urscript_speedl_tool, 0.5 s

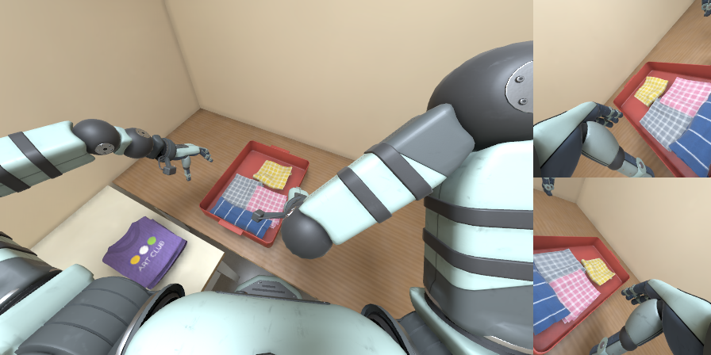R 63 469 216, -12 99 3, 29 0 96, 81, tips 13 -10 103, 17 87 105, 3 89 105, -10 89 102. L -223 468 363, 10 99 -7, -55 0 -83, 81, tips 13 9 104, 18 -87 105, 3 -88 105, -11 -88 102. Base. Head 5 55. Camera 707, 0 82 57, 100 0 0

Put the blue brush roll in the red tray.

halt
